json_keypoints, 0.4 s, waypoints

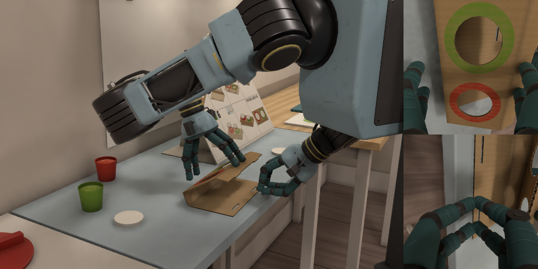R 303 59 890, 55 41 -73, 58 44 69, 0, tips 18 0 129, 19 10 132, -19 9 132, -19 -1 128. L 395 152 926, -33 -25 -91, -73 -54 42, 112, tips 19 66 131, 19 -64 132, -19 -64 132, -19 66 131. Base. Camera -490 626 1307, 86 -43 -29, -45 -90 0
{"right": {"points": [237.5, 9.3, 977.2, 297.6, 54.1, 883.0, 309.2, 63.0, 896.7], "thumb": [18.4, -0.3, 129.0], "index": [18.6, 10.0, 132.1], "middle": [-18.6, 9.1, 131.9], "ring": [-18.6, -0.7, 127.7]}, "left": {"points": [435.0, 181.5, 1034.7, 346.9, 115.7, 953.1, 442.7, 187.4, 898.2], "thumb": [18.6, 66.2, 131.3], "index": [18.6, -64.1, 131.9], "middle": [-18.6, -64.2, 131.9], "ring": [-18.6, 66.0, 131.1]}, "base": [0.0, 0.0, 0.000]}

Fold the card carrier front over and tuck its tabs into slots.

{"right": {"points": [236.5, 8.2, 975.8, 297.4, 54.1, 882.6, 308.9, 62.7, 896.5], "thumb": [18.4, -2.2, 128.9], "index": [18.6, 4.1, 129.1], "middle": [-18.6, 4.1, 128.9], "ring": [-18.6, -3.6, 128.5]}, "left": {"points": [423.0, 171.9, 1023.2, 343.9, 112.7, 934.5, 427.7, 175.6, 890.6], "thumb": [18.6, 58.9, 132.8], "index": [18.6, -55.4, 133.9], "middle": [-18.6, -54.4, 133.8], "ring": [-18.6, 56.8, 133.8]}, "base": [0.5, -0.1, -0.001]}
